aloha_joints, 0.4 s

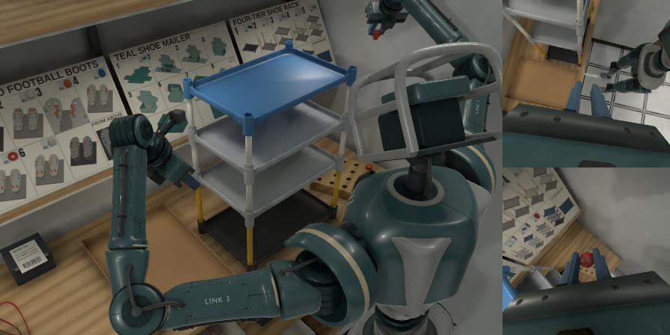R joints 135 60 -101 69 75 -95 37, 522 -540 609, 50 -36 -79, -60 -80 -1, 25. L joints 89 64 -49 100 123 -104 -40, 396 258 514, 4 -55 -83, -100 0 -4, 18. Torso joints 507. Base. Camera -271 666 1127, 60 -52 -60, -66 -75 -1
[1.558, 1.120, -0.853, 1.753, 2.146, -1.818, -0.698, 0.17, 2.355, 1.050, -1.759, 1.200, 1.304, -1.666, 0.648, 0.23, 0.507, 0.000, 0.000, 0.000]

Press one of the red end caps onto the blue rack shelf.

[1.559, 1.120, -0.852, 1.752, 2.147, -1.818, -0.698, 0.17, 2.410, 1.073, -1.669, 1.486, 1.420, -1.783, 0.734, 0.00, 0.507, 0.000, 0.000, 0.000]
